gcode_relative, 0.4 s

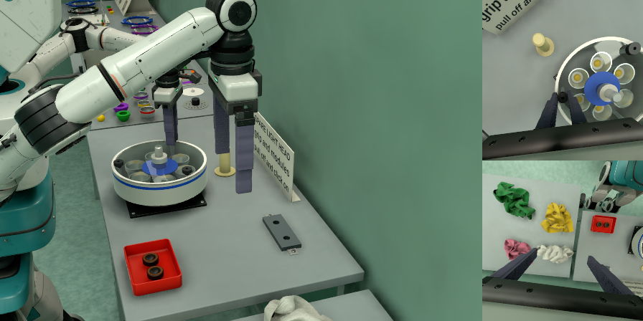R 462 -423 403, 0 0 -100, 0 100 0, 128. L 466 285 121, 1 -1 -100, -43 -90 0, 25. Camera 247 -1251 866, 24 85 -47, 96 -27 0

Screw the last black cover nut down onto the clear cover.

T2 G91 G1 X-0.5 Y0.1 Z-0.1 A0.0 B0.0 C-47.7 S14.7
